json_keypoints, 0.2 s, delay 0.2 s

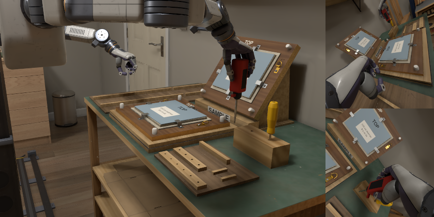R 630 -299 255, 5 -15 -99, 96 27 1, 36, tips 12 21 124, 22 70 125, 4 72 125, -12 73 121, -27 68 110. L 469 270 161, 9 -23 -97, -63 74 -24, 5, tips 17 -33 106, 18 -61 108, 6 -43 74, -9 -40 65, -22 -39 59. Base. Camera -81 -1177 493, 43 85 -30, 89 -45 0
{"right": {"points": [623.7, -281.1, 373.0, 603.2, -306.4, 254.2, 656.7, -291.4, 254.8], "thumb": [12.4, 20.7, 124.3], "index": [22.2, 70.4, 125.0], "middle": [4.1, 72.0, 125.3], "ring": [-12.4, 73.1, 120.9], "little": [-27.4, 68.3, 109.6]}, "left": {"points": [458.1, 297.7, 277.4, 461.5, 278.7, 158.3, 477.1, 260.5, 164.2], "thumb": [17.1, -32.6, 106.3], "index": [17.9, -61.3, 108.1], "middle": [6.1, -43.2, 73.7], "ring": [-9.5, -40.2, 65.4], "little": [-21.7, -39.3, 59.2]}, "base": [0.0, 0.0, 0.000]}

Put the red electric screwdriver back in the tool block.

{"right": {"points": [670.3, -322.1, 363.3, 650.9, -341.0, 244.6, 691.2, -342.1, 245.1], "thumb": [15.5, 68.0, 104.1], "index": [20.8, 46.1, 116.3], "middle": [4.1, 58.5, 120.6], "ring": [-12.2, 64.1, 118.9], "little": [-27.3, 68.2, 109.6]}, "left": {"points": [458.0, 298.0, 277.3, 461.5, 278.9, 158.2, 477.1, 260.7, 164.1], "thumb": [17.1, -32.6, 105.5], "index": [17.9, -60.6, 108.1], "middle": [6.1, -43.3, 73.4], "ring": [-9.5, -40.2, 65.5], "little": [-21.6, -39.3, 59.3]}, "base": [0.0, -0.2, 0.000]}
